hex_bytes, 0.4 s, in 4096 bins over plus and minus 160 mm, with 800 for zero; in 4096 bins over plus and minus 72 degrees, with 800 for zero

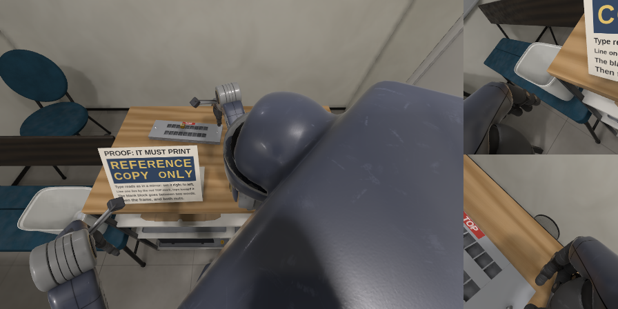R -56 558 582, -4 100 0, -20 0 98, 13, tips 15 27 125, 15 67 126, 6 43 74, -9 40 66, -21 38 59. L -352 542 108, 0 100 0, 88 0 -47, 96, tips 15 12 123, 21 -106 124, 4 -106 125, -13 -107 122, -28 -104 102. Base. Head -62 54. Camera 639, 0 81 59, 100 0 0

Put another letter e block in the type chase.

55172A7F37EE7F8AE3DBA800800800800800800800800800800800800800800800800800800800800800000800800800800800800800800800800800800800800800800800800800800
